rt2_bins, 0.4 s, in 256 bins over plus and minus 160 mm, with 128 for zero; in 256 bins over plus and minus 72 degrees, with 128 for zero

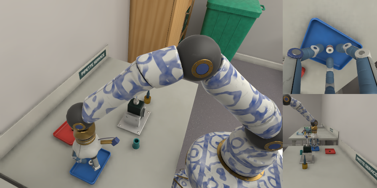R 553 195 793, 0 0 -100, 1 100 0, 31, tips 0 -24 146, 21 12 146, -20 12 146. Base. Camera 319 432 1433, 21 -69 -69, -93 -37 9

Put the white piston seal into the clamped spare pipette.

0 128 128 120 128 128 128 199 128 128 128 128 128 128 128 128 128 128 128 128
